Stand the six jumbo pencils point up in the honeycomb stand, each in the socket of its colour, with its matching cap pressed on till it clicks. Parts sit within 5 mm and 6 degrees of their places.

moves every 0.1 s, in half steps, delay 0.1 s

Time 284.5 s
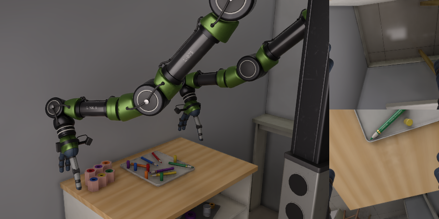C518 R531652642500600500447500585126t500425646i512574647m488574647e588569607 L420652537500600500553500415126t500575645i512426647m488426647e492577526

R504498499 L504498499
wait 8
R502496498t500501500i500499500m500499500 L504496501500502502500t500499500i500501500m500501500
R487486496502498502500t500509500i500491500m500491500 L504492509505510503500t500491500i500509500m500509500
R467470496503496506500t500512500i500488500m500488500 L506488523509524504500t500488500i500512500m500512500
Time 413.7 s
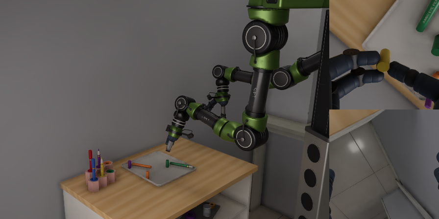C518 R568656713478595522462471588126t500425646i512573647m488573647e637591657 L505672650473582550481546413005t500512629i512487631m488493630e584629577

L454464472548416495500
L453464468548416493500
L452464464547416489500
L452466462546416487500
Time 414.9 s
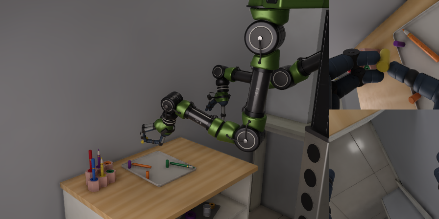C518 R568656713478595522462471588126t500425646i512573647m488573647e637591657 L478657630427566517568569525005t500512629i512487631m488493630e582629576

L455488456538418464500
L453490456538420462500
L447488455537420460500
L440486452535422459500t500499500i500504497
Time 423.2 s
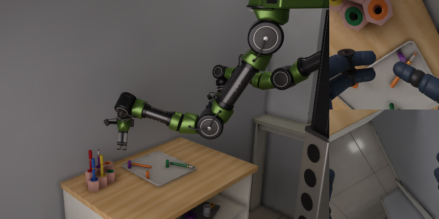C518 R568656713478595522462471588126t500425646i512573647m488573647e637591657 L456663624490599502493497600019t500519630i512482630m488483631e545619583

L548576562497504482500
L531558535498502488500
L515536513
hold
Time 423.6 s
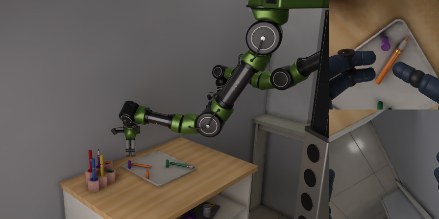C518 R568656713478595522462471588126t500425646i512573647m488573647e637591657 L463676634500600500496500600019t500519629i512482630m488483631e546619587

hold
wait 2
L504498499
L504500499
L500510498500502500500
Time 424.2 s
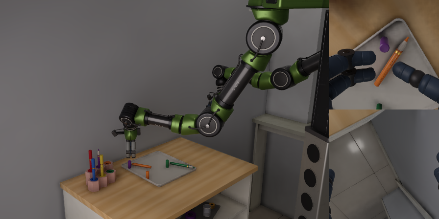C518 R568656713478595522462471588126t500425646i512573647m488573647e637591657 L464677635500600500496500600019t500518629i512482630m488483631e546619588

L498522498
L498534498
L500538498
L502534498
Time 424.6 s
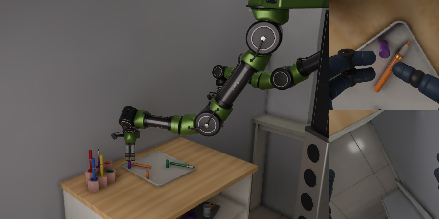C518 R568656713478595522462471588126t500425646i512573647m488573647e637591657 L463682634500600500497500600019t500518629i512482630m488483631e545618588

L502526498
L502520500
L502514500
hold
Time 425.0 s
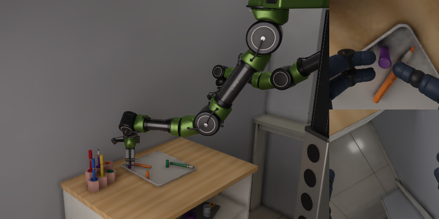C518 R568656713478595522462471588126t500425646i512573647m488573647e637591657 L463687634500600500497500600019t500518629i512482630m488483631e544618588

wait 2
Lt500496500i500504500m500505499
Lt500495500i500505500
L502498498t500495500m500505500
Lt500495500i500505500m500505500
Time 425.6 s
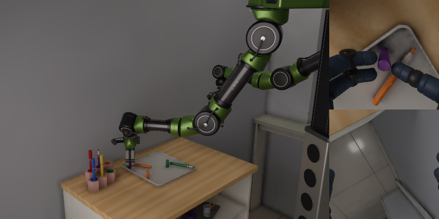C518 R568656713478595522462471588126t500425646i512573647m488573647e637591657 L463688635500600500497500600013t500516629i512485630m488486630e544618588

Lt500495500i500505500m500505500
Lt500501500i500499500m500505500
Li500499500m500505500
Lt500499499i500502499m500499500
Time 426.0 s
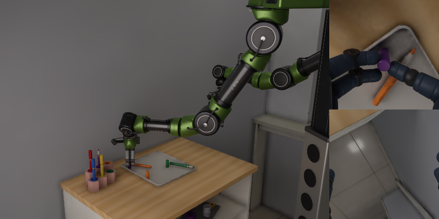C518 R568656713478595522462471588126t500425646i512573647m488573647e637591657 L463688634500600500497500600006t500512630i512487631m488491631e544618588

Lt500495498i500504499m500500499
hold
hold
Lt500498499i500504498
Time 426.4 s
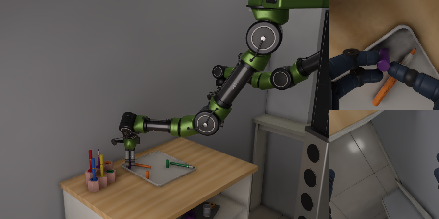C518 R568656713478595522462471588126t500425646i512573647m488573647e637591657 L463688634500600500497500600005t500512629i512487631m488492630e544618588

hold
hold
L504484497
L502468498
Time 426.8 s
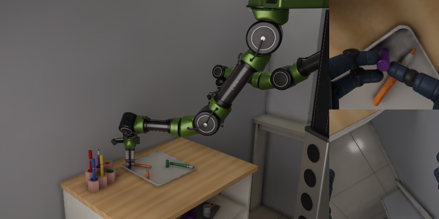C518 R568656713478595522462471588126t500425646i512573647m488573647e637591657 L463688634500600500497500600005t500512629i512487631m488493630e544618588

L495432493501498506500
L485402485502496512500
L468380469506492519500
L453376454508490523500
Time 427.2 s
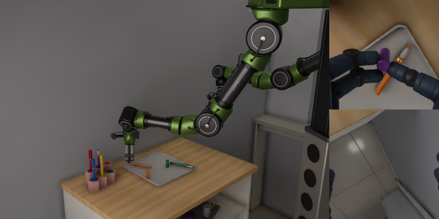C518 R568656713478595522462471588126t500425646i512573647m488573647e637591657 L461678633497600501496499600005t500512629i512487631m488493630e546619587

L437384439506486523500
L428392430505484517500
L416404424501484506500
L412418421499486494500
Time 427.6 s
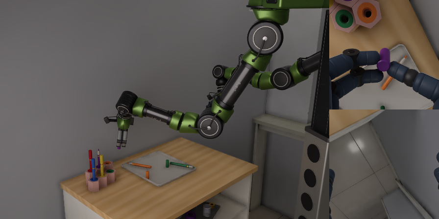C518 R568656713478595522462471588126t500425646i512573647m488573647e637591657 L451658624484599504489494599005t500512629i512487631m488493630e545619584

L414444425496488478500
L428470432494490469500
L455494454495494472500
L481508475
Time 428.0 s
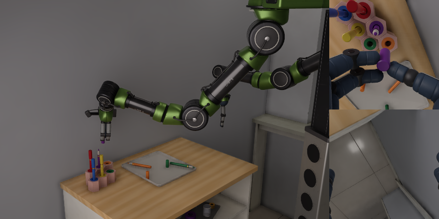C518 R568656713478595522462471588126t500425646i512573647m488573647e637591657 L436648611493600502481497598005t500512629i512487631m488493630e528608581

L500512492
hold
hold
hold
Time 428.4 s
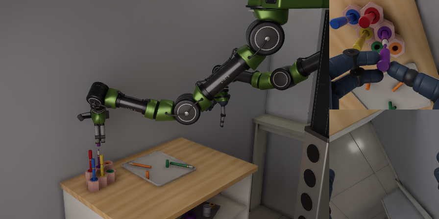C518 R568656713478595522462471588126t500425646i512573647m488573647e638591657 L434649608500600500479500598005t500512629i512487631m488493630e523604580

hold
L500506498
L498514500
L500518500
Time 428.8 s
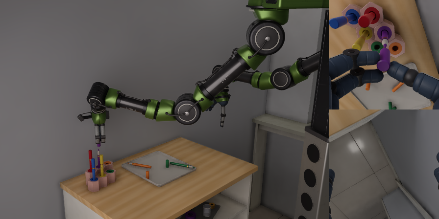C518 R568656713478595522462471588126t500425646i512573647m488573647e637591657 L434650608500600500479500598005t500512629i512487631m488493630e523604581

L500518500
L502518500
L502518498
L504522497
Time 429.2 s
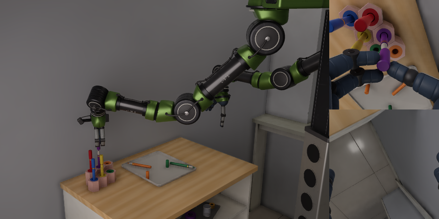C518 R568656713478595522462471588126t500425646i512573647m488573647e638591657 L433653608500600500479500598005t500512629i512487631m488493630e523603581

L504524497
L504520499
L502514500
hold
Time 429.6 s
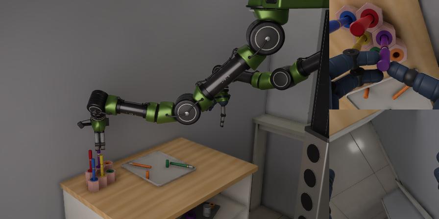C518 R568656713478595522462471588126t500425646i512573647m488573647e637591657 L433658608500600500479500598005t500512629i512487631m488493630e523604581

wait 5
L504496497
hold
hold
L504496499
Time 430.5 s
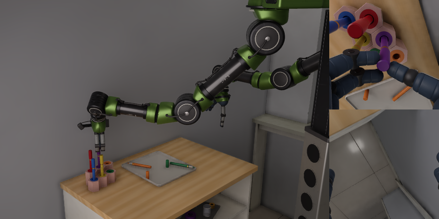C518 R568656713478595522462471588126t500425646i512573647m488573647e638591657 L433658608500600500479500598005t500512629i512487631m488493630e523604580

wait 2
L504498499t500499500i500502499
Lt500499500i500501500
Lt500502500i500498500m500498500
L502494498t500503500i500497500m500497500
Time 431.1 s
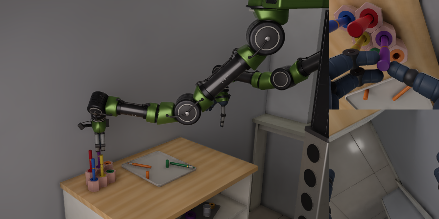C518 R568656713478595522462471588126t500425646i512573647m488573647e638591657 L433659608500600500479500598006t500512630i512486632m488493630e523604581

L502488498t500504499i500496499m500495500
L502480498t500505499i500495499m500492500
L504474497t500504500i500498500m500493501
L503470493
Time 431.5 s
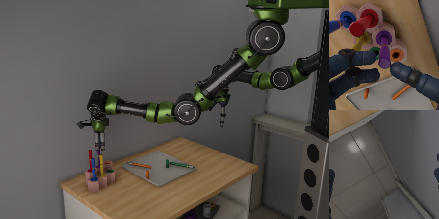C518 R568656713478595522462471588126t500425646i512573647m488573647e638591657 L433657608500600500479500598015t500517629i512482631m488487630e523604581

L504476487i500501500
L502484479
L502494479m500499500
L501500484
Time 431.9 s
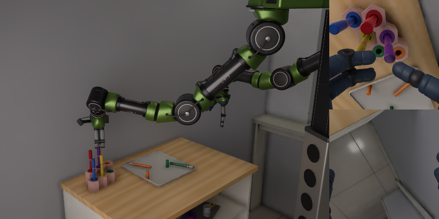C518 R568656713478595522462471588126t500425646i512573647m488573647e637591657 L433653606500600500479500598018t500518629i512482631m488483631e523604580

L502506489
L503512493
L504516497
L504518499
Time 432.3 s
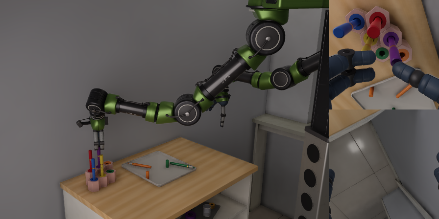C518 R568656713478595522462471588126t500425646i512573647m488573647e637591657 L433655604500600500479500598018t500518629i512482631m488483631e523604579

L504522497
L504528497t500503502
L504528497
L504530497t500506505
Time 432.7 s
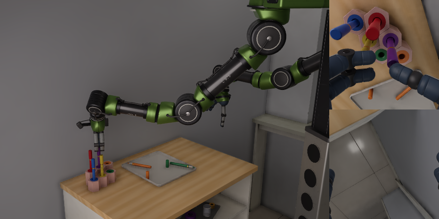C518 R569656713477595522462470588126t500425646i512573647m488573647e637591657 L433656605499600501479499598015t500514625i512482631m488483631e523603579

Lt500508507
Lt500509509
Lt500511510
Lt500512511
